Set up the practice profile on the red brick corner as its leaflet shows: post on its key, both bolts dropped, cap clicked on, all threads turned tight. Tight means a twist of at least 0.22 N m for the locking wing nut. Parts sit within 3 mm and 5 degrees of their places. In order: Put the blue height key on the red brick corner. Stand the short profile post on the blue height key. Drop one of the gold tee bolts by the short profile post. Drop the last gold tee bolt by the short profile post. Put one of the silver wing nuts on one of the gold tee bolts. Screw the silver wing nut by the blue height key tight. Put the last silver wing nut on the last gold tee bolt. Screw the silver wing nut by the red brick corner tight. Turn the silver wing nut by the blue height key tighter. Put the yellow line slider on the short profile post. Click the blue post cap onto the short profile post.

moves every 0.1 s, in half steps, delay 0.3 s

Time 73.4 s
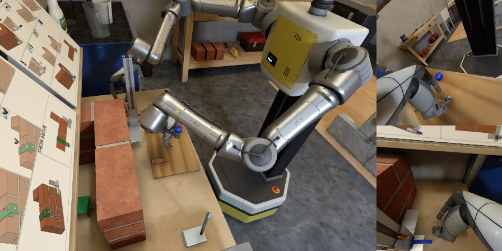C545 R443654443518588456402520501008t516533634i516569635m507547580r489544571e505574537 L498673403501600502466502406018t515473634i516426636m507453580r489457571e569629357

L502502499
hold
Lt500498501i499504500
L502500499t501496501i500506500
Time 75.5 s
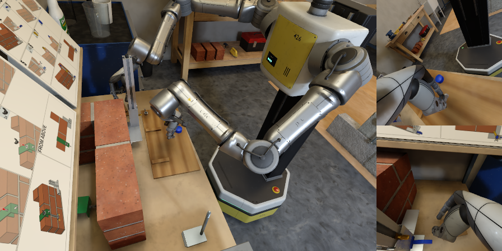C545 R443654443518588456402520501008t516533634i516569635m507547580r489544571e505574537 L501665411476596484460475412005t516467635i517437636m507453574r489456566e572631355

L479486544459524558500t501487496m500500497
L462494535457526559500t501487496m500499497r500499498e478494527
L444502526457526559500t501487496r500499499
L433508522457526559500t501487496m500499499
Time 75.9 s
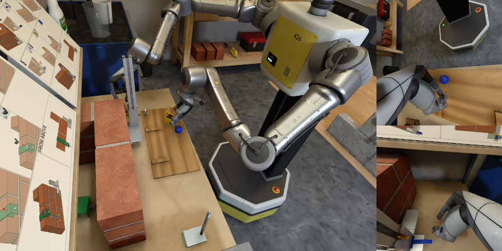C545 R443654443518588456402520501008t516533634i516569635m507547580r489544571e505574537 L501659422437570466465435433005t516466635i517437636m507453570r489455562e568629358

L425510518457524559500t501487496
L426514512462522552500t501487497
L423516499474516535500t501487497
L433516486486510518500t501487497
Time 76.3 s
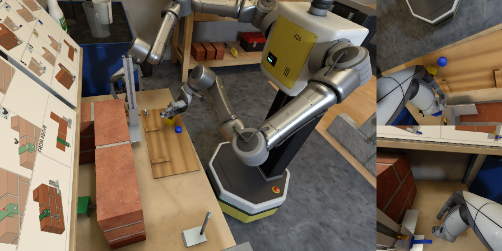C545 R443654443518588456402520501008t516533634i516569635m507547580r489544571e505574537 L487658428411528464487408462006t516466635i517437636m507452568r489454560e563628364

L459508486495504507500t501487496i502513495
Lt501487496
Lt501487496
Lt501486496
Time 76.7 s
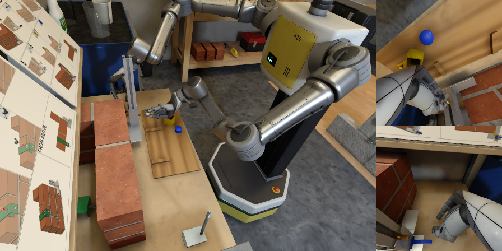C545 R443654443518588456402520501008t516533634i516569635m507547580r489544571e505574537 L474659428405503469505403478006t516467635i517437636m507451568r489454560e561626366

Lt501486497
L500500497t501486497
L499500496t501486496
L501500494t501486496
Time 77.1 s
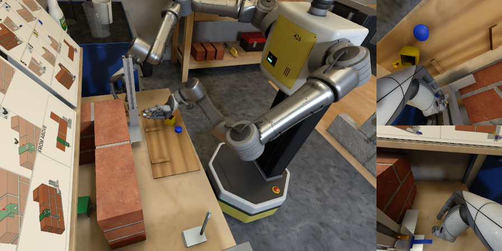C545 R443654443518588456402520501008t516533634i516569635m507547580r489544571e505574537 L472660428405502470505403478006t516467635i518438636m507451568r489454560e561626366

Lt501486496
Lt501487496
Lt501487496
Lt501487496
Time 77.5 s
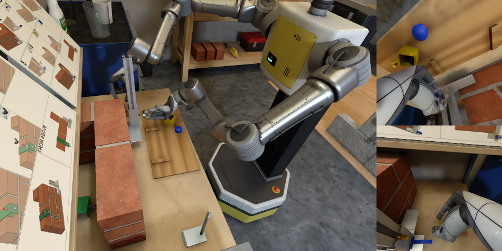C545 R443654443518588456402520501008t516533634i516569635m507547580r489544571e505574537 L472660427405502470505403478006t516467635i517438636m507451568r489454560e561626366

L500496503503500500500t501486497
L497496505506502501500t501486497
L498496504506502501500t501486496
Lt501486496
